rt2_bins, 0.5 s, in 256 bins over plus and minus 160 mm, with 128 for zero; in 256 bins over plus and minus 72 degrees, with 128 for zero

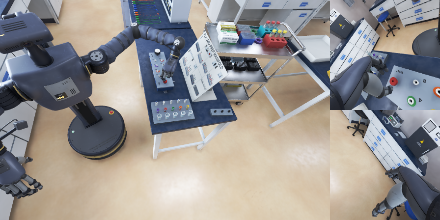R 484 -200 1035, 0 0 -100, 100 0 0, 96, tips 15 -12 123, 21 106 124, 4 106 125, -13 107 122, -28 104 102. L 264 572 919, 1 0 -100, -45 89 0, 40, tips 15 -19 125, 24 -74 126, 6 -74 125, -10 -41 65, -22 -39 59. Base. Camera 791 104 1663, -36 36 -86, 58 81 9

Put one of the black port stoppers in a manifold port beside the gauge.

0 128 128 128 128 128 128 0 128 128 128 128 128 128 128 128 128 128 128 128 128 128 128 128 128 128 128 128 128 150 128 128 128 128 128 128 128 128 128 128 128 128 128 128 128 185 129 134
